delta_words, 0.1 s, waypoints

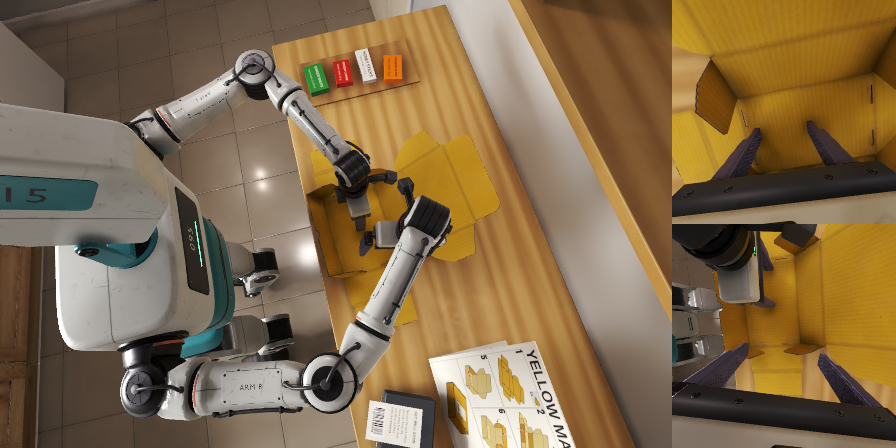R 65 862 225, -16 99 5, 99 15 4, 128. L -19 977 365, 0 100 0, 23 0 -97, 84. Base. Camera 1852, -7 94 32, 100 8 0

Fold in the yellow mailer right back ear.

R near 3 tipnear 3 ccw 14 tipright 1 L down 9 tipaway 0 close 1 B500500500
